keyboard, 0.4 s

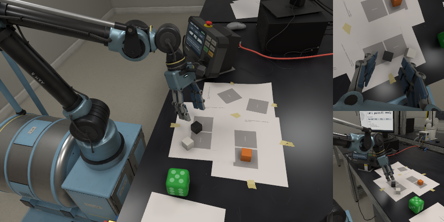R 21 554 594, 21 94 -25, -73 -2 -68, 62. Camera 646, -8 68 73, 99 12 0

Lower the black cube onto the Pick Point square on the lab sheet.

> d1 f2 w1 i1 e1
